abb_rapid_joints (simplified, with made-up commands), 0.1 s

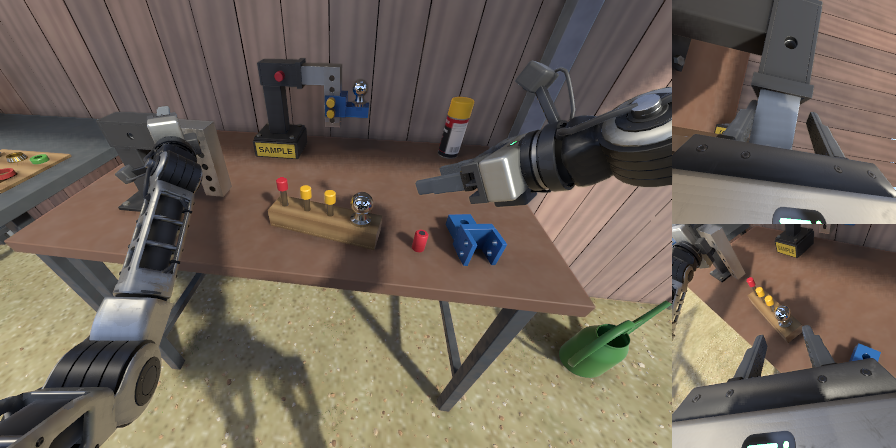R joints -13 135 4 133 -3 -5 -55, 453 -193 209, 68 47 -56, 57 -82 1, 51. L joints 43 3 -7 73 -43 -37 -47, 730 281 193, 94 35 0, 0 -1 100, 67. Torso joints 336. Base. Camera 126 -8 418, 75 -8 -65, -11 -99 0
T_ROB_R: MoveAbsJ [-13.0,135.4,4.0,132.8,-3.4,-5.3,-54.8], v10, fine, tool0;
T_ROB_R: g_MoveTo 50.9;
T_ROB_L: MoveAbsJ [43.1,2.5,-6.7,73.3,-42.7,-36.5,-47.1], v10, fine, tool0;
T_ROB_L: g_MoveTo 67.4;
Set_torso [335.8];
Set_base [0.0,0.0,0.0];

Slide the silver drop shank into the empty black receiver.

T_ROB_R: MoveAbsJ [-12.2,124.9,0.7,134.4,-9.2,-10.1,-59.3], v500, fine, tool0;
T_ROB_L: MoveAbsJ [36.5,3.1,-9.6,87.8,-36.9,-46.0,-56.0], v600, fine, tool0;
T_ROB_L: g_MoveTo 66.4;
Set_base [0.1,0.1,0.0];
